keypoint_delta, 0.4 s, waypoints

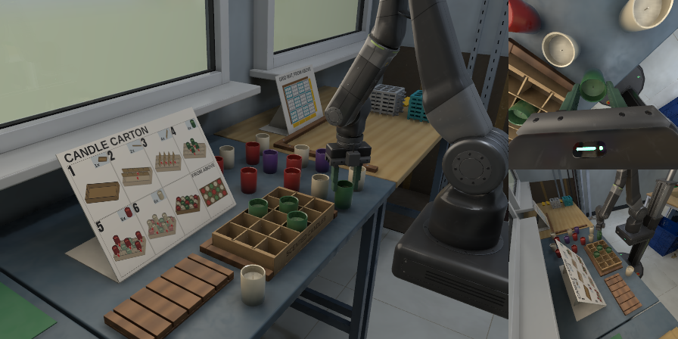R 252 552 1107, 0 100 1, 98 0 18, 49. Base. Camera 625, 0 41 91, 100 -1 0

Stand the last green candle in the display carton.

R477427481507499499491500496 B500500500
